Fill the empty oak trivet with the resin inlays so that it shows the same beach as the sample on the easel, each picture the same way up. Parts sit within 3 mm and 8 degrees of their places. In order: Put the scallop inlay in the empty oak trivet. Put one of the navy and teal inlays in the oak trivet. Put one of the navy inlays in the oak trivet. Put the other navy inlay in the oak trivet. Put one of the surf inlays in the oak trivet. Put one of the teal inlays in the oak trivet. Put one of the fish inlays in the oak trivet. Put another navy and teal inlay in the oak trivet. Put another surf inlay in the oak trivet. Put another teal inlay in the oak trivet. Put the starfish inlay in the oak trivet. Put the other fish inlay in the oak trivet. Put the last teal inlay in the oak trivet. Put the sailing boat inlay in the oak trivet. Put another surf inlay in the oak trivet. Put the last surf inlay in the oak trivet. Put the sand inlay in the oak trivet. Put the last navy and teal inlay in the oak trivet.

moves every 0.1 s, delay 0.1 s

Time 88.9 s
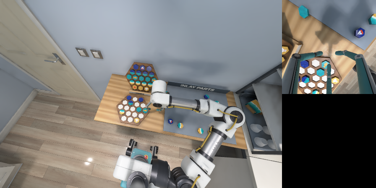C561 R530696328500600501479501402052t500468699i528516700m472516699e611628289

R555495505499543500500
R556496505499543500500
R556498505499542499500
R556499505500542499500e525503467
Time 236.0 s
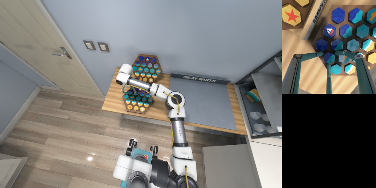C561 R479710370501600500484500401050t500469700i528517700m473516699e551638313

Ri502500500m497502500
R499496499
R499491499
R500482498t500493500i506502500m494503500e499490498
R502473496t500488500i510505500m491505500e501484497
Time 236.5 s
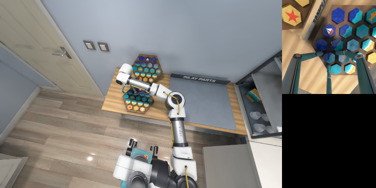C561 R479709370501600500484500401054t500469700i530517700m469518699e551637313

R505463493t500484500i513507500m488507500e505480496
R510454489t500484500i514508500m487508500e510476495
R514447484t500487500i510506500m489506500e517474493
R518444480m495503500
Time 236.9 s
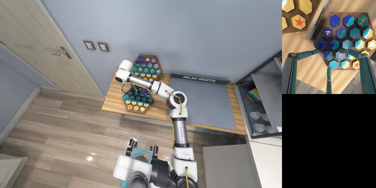C561 R481697367501600500484500401092t500448700i545526700m454527700e554629311

R521445477
R522450477e524473489
R521459477
R518470480
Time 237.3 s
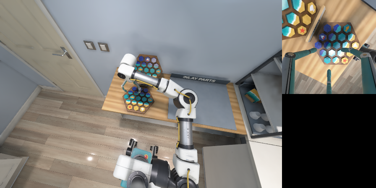C561 R487681362501600501484501401099t500444700i548528700m451528699e561623309

R513482484
R507492491
hold
hold
